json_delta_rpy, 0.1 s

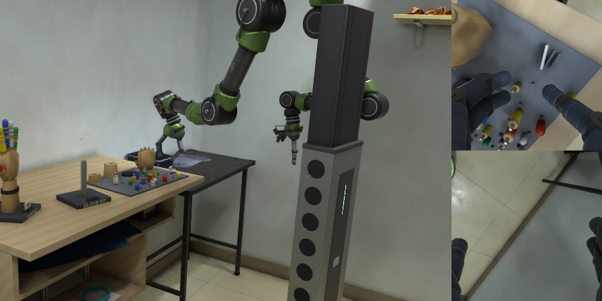R 208 -270 134, 33 -37 -87, 76 -43 48, 126, tips 0 -75 146, 12 74 147, -12 74 147. L 578 100 91, 23 7 -97, -85 -48 -23, 33, tips 0 25 145, 12 -25 147, -12 -25 146. Base. Camera -730 1457 552, 58 -79 -22, -79 -60 7

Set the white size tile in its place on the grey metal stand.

{"right": {"position": {"x": 0.2, "y": -0.3, "z": -0.1}}, "left": {"position": {"x": 0.6, "y": -5.7, "z": -4.0}, "rotation": {"roll": 0.3, "pitch": 0.9, "yaw": -1.1}}}
